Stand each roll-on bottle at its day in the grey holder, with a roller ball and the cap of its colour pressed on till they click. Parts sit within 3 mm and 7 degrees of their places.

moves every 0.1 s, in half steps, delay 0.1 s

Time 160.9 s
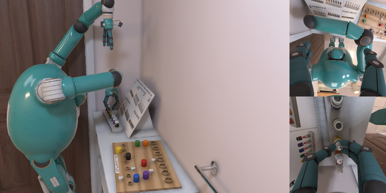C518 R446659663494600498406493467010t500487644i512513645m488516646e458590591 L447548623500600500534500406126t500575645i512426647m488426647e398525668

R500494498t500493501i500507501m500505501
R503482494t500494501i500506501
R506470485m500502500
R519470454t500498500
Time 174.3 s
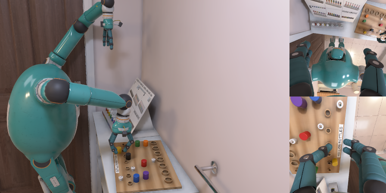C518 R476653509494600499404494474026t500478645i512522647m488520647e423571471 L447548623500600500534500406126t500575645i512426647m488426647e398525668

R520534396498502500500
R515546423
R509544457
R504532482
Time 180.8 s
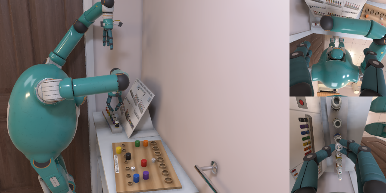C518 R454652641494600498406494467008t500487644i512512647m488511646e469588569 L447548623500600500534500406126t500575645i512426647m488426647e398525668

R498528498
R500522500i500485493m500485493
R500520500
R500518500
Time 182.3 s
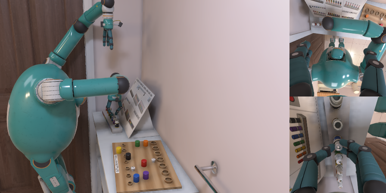C518 R454660640494600498406494467010t500486645i512512646m488512646e470592569 L447548623500600500534500406126t500575645i512426647m488426647e398525668

R500496498t500496500i500504500m500504500
R501480494t500494500i500507500m500508500
R506464485500498500500t500496500
R516466448500492500500m500504500
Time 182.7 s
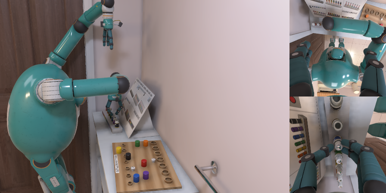C518 R454657639494600498406494467021t500480645i512518646m488518646e470589567 L447548623500600500534500406126t500575645i512426647m488426647e398525668

R525478408500488500500t500499500
R532490383500484500500
R535496373500480500500
R537500369498478500500
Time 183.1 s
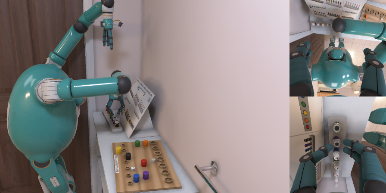C518 R459653623495600498409494460025t500478645i512521646m488521646e473587551 L447548623500600500534500406126t500575645i512426647m488426647e398525668

R537500369498476500500
R537500371498474502500e476486372
R537500371500472502500e464484377
R535502371500472500500e453484380
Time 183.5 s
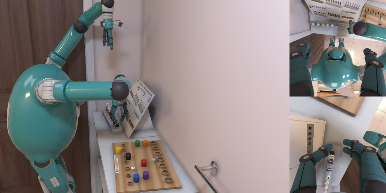C518 R466653594495600497417494444025t500478645i512521646m488521646e471585523 L447548623500600500534500406126t500575645i512426647m488426647e398525668

R535502371500472500500
R537502371498472500500
R537498371498470500500
R537500371498470500500
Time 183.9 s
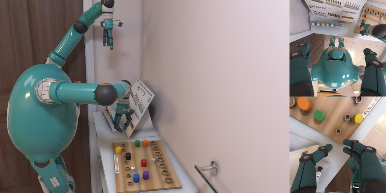C518 R474653566496600496431495428025t500478645i512521646m488521646e459582497 L447548623500600500534500406126t500575645i512426647m488426647e398525668

R537500373500472500500
R537502373500474500500
R537502371500474500500
R537510371500476500500
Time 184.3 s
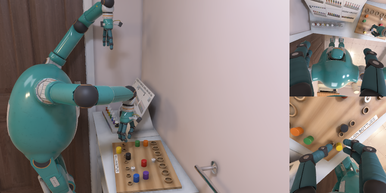C518 R482653538497600495447494415025t500478645i512521646m488521646e443578481 L447548623500600500534500406126t500575645i512426647m488426647e398525668

R536518377500478500500
R530534397498482500500
R523544424498484498500
R513544457
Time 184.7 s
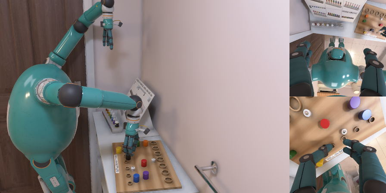C518 R489658510497600494462494408025t500478645i512521646m488521646e433576474 L447548623500600500534500406126t500575645i512426647m488426647e398525668

R506532483
R500518496
R500506498500500500500
hold
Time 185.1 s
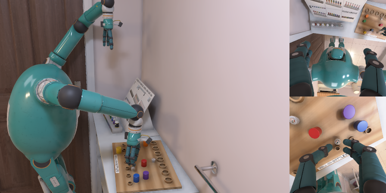C518 R491664506498600494465494407025t500478645i512521646m488521646e433577474 L447548623500600500534500406126t500575645i512426647m488426647e398525668

hold
R500512502
R498524504
R498532504
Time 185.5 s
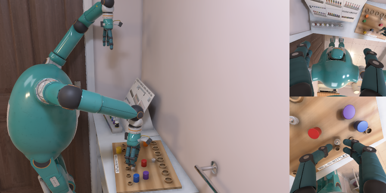C518 R491665506498600494465494407025t500478645i512521646m488521646e433578474 L447548623500600500534500406126t500575645i512426647m488426647e398525668

R500532502t500503500i500497500m500497500
R500526500t500504499m500497499e509504505
R500518500t500502500m500498500e507500505
R502508502t500505499i500496499m500496499
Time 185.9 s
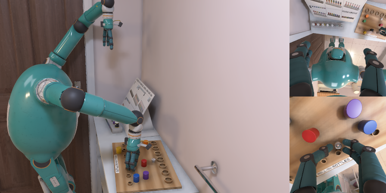C518 R490671506498600494465494407021t500481645i512519646m488519646e435580475 L447548623500600500534500406126t500575645i512426647m488426647e398525668

Rt500499500i500501500m500501500
Rt500505499i500496499m500496499
Rt500502501i500497501m500497501
R498500500
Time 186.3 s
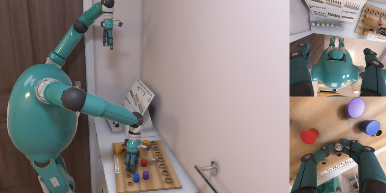C518 R490672506498600494465494407015t500484644i512516646m488516646e436580475 L447548623500600500534500406126t500575645i512426647m488426647e398525668

Rt500502501i500497501m500497501
Rt500499500i500495500m500495500
Ri500499500m500494500
Rt500505499i500497499m500497499
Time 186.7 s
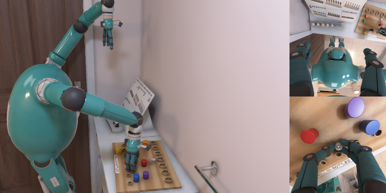C518 R490672506498600494465494407012t500484646i512513647m488513647e436580475 L447548623500600500534500406126t500575645i512426647m488426647e398525668

Rt500513496i500492497m500494497
Rt500516494i500490496m500492496
Rt500513494m500491496
R500498500t500513494i500488495m500490496
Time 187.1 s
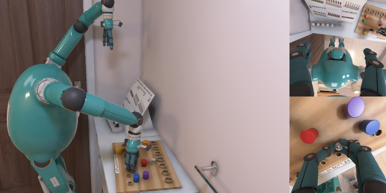C518 R490672506498600494465494407009t500487645i512513647m488512647e436580475 L447548623500600500534500406126t500575645i512426647m488426647e398525668

R500480500t500513494i500487495m500489495
R500458502
R496426518500506500500t500514494
R492406537500512500500
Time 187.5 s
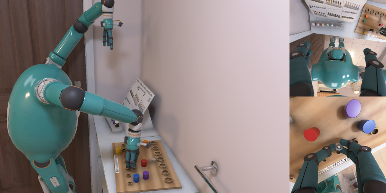C518 R490668506498600494465494407008t500487645i512513647m488512646e434578475 L447548623500600500534500406126t500575645i512426647m488426647e398525668

R482416570500516500500t500515493i500486494m500488495
R472444599498520502500t500517492i500485493m500486494
R466472617498522502500t500518491i500484493
R466490621500524502500
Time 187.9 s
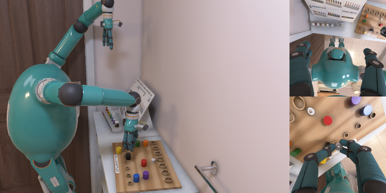C518 R486651521498600494454494411008t500487645i512513647m488512646e435575476 L446548623500600500534500406126t500575645i512426647m488426647e398525668

R466498623500526500500e565516546
R466500623500528500500e572512561
R466498623500528500500
R466498623502530502500
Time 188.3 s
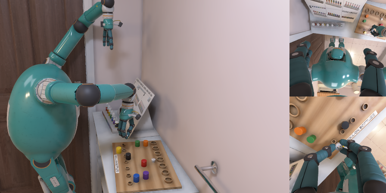C518 R479650548497600494438494422008t500487645i512512646m488512646e449578486 L447548623500600500534500406126t500575645i512426647m488426647e398525668

R466500623502530502500
R467500625500530500500
R467500625500528500500e558510607
R466500623500528500500e549506612
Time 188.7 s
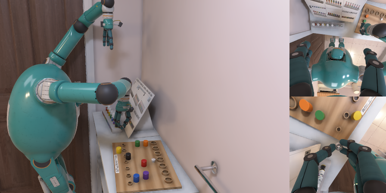C518 R471650578495600496421493439008t500487645i512512646m488512646e467583511 L447548623500600500534500406126t500575645i512426647m488426647e398525668

R466500623500528500500e539508615
R466502623500526500500e529510618
R468500623502522500500e518506619
R466502619502520500500
